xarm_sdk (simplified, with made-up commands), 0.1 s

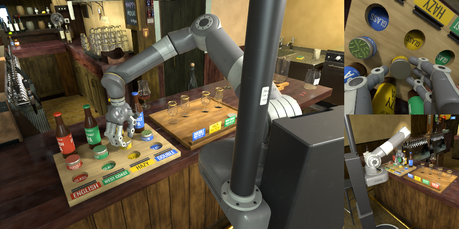R 511 381 70, 0 1 -100, -68 73 0, 63, tips 0 -46 175, 30 26 178, 0 40 178, -30 24 178. Base. Camera -376 403 622, 85 -25 -46, -29 -95 -4
arm.set_servo_cartesian([511.3, 380.5, 69.9, 179.7, 0.3, -136.8])
arm.set_gripper_position(349)
arm.move_thumb(0.0, -45.5, 175.4)
arm.move_index(30.3, 26.2, 177.9)
arm.move_middle(0.0, 40.4, 177.8)
arm.move_ring(-30.3, 24.5, 178.1)
base.move(0.0, 0.0, 0.0)

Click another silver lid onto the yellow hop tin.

arm.set_servo_cartesian([511.4, 380.7, 71.7, 179.7, 0.3, -136.8])
arm.set_gripper_position(411)
arm.move_thumb(0.0, -50.5, 175.4)
arm.move_index(30.3, 50.2, 176.9)
arm.move_middle(0.0, 44.4, 177.8)
arm.move_ring(-30.3, 49.5, 177.1)
